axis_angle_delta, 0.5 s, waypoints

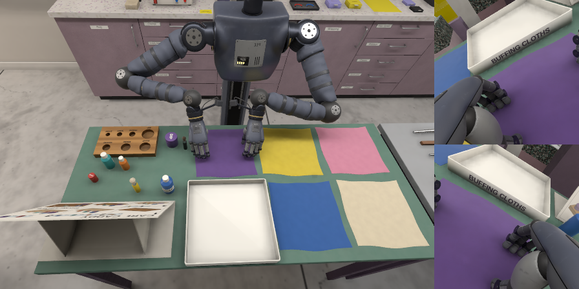R 404 -188 19, 3 19 -98, 100 0 3, 50, tips 15 14 125, 21 79 125, 4 79 125, -12 80 122, -27 82 109. L 405 -26 18, 3 -19 -98, -100 0 -3, 50, tips 15 -14 124, 21 -79 125, 4 -79 125, -12 -80 122, -28 -82 109. Base. Camera 978 -198 826, -59 6 -80, 6 100 3

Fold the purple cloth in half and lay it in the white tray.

right position: 0.0 0.0 -0.5; gripper: 4.7; thumb: 0.1 0.5 -0.1; index: 0.0 -0.2 0.0; middle: 0.0 -0.1 0.0; ring: 0.0 -0.5 0.0; little: 0.0 -0.5 0.0
left position: 0.0 0.0 -0.4; gripper: 4.7; thumb: 0.1 -0.5 -0.1; index: 0.0 0.2 0.0; middle: 0.0 0.1 0.0; ring: 0.0 0.4 0.0; little: 0.0 0.5 0.0
base: 0.0 0.0 0.0
